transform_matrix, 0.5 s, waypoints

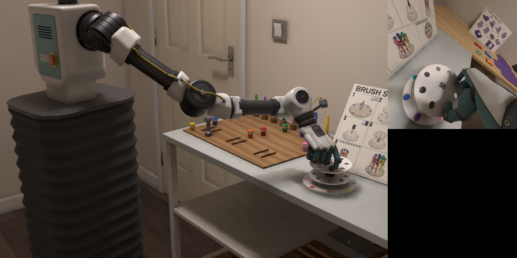R 407 -700 71, 3 3 -100, -19 -98 -3, 31, tips 16 16 109, 15 79 110, 6 45 63, -10 43 56, -22 42 51. Base. Camera -869 -1440 691, 66 68 -32, 71 -71 -3
matrix: 0.982 -0.187 0.034 0.407 -0.188 -0.982 0.026 -0.700 0.029 -0.032 -0.999 0.071; gripper: 0.031; thumb: 0.016 0.016 0.109; index: 0.015 0.079 0.110; middle: 0.006 0.045 0.063; ring: -0.010 0.043 0.056; little: -0.022 0.042 0.051
base: 0.000 0.000 0.000

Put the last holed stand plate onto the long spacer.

matrix: 0.982 -0.188 0.034 0.407 -0.189 -0.982 0.028 -0.700 0.028 -0.034 -0.999 0.080; gripper: 0.032; thumb: 0.016 0.016 0.111; index: 0.015 0.081 0.112; ring: -0.011 0.043 0.056; little: -0.021 0.041 0.052
